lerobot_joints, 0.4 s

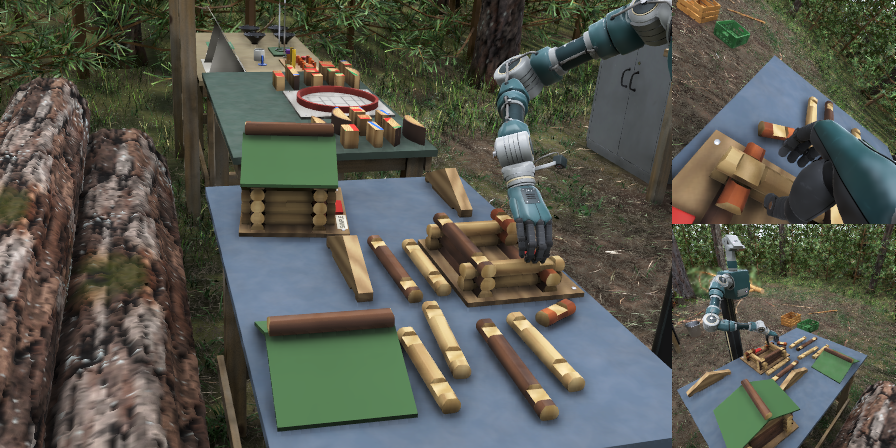R joints 37 49 -70 103 75 -41 -33, 426 -62 93, 0 6 -100, 29 96 6, 49, tips 15 15 124, 21 79 126, 4 79 125, -13 79 122, -28 81 109. Torso joints 850. Base. Camera 1525 1010 789, -45 -79 -41, -88 48 4
{"j1.pos": 37.1, "j2.pos": 49.2, "j3.pos": -69.7, "j4.pos": 103.4, "j5.pos": 74.7, "j6.pos": -40.8, "j7.pos": -32.6, "grip.pos": 51, "thumb_x.pos": 15.1, "thumb_y.pos": 15.1, "thumb_z.pos": 124.0, "index_x.pos": 20.8, "index_y.pos": 78.7, "index_z.pos": 125.5, "middle_x.pos": 3.9, "middle_y.pos": 78.6, "middle_z.pos": 125.1, "ring_x.pos": -12.7, "ring_y.pos": 79.4, "ring_z.pos": 121.6, "little_x.pos": -27.6, "little_y.pos": 81.1, "little_z.pos": 109.4, "t1.pos": 850.1, "forward.pos": 0.0, "left.pos": 0.0, "turn_left.pos": 0.0}

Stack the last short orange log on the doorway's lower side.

{"j1.pos": 44.5, "j2.pos": 39.1, "j3.pos": -71.0, "j4.pos": 96.6, "j5.pos": 79.4, "j6.pos": -50.6, "j7.pos": -40.8, "grip.pos": 51, "thumb_x.pos": 15.2, "thumb_y.pos": 15.1, "thumb_z.pos": 124.0, "index_x.pos": 20.8, "index_y.pos": 78.8, "index_z.pos": 125.5, "middle_x.pos": 3.9, "middle_y.pos": 78.6, "middle_z.pos": 125.0, "ring_x.pos": -12.6, "ring_y.pos": 79.6, "ring_z.pos": 121.6, "little_x.pos": -27.6, "little_y.pos": 81.3, "little_z.pos": 109.4, "t1.pos": 850.0, "forward.pos": 0.0, "left.pos": 0.0, "turn_left.pos": 0.0}
